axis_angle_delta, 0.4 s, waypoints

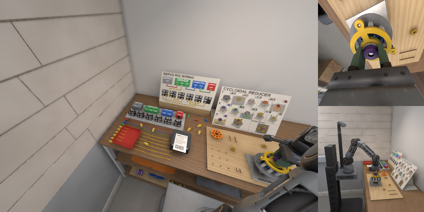R 411 -298 148, 0 0 -100, 99 -16 0, 35. Base. Head 18 42. Camera 19 192 697, 71 23 -67, 31 -95 0

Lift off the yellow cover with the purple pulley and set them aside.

position: 0.0 -0.1 3.1; rotation: 0.02 0.02 -1.00 2.2; gripper: 0.0
base: 0.0 0.0 0.0
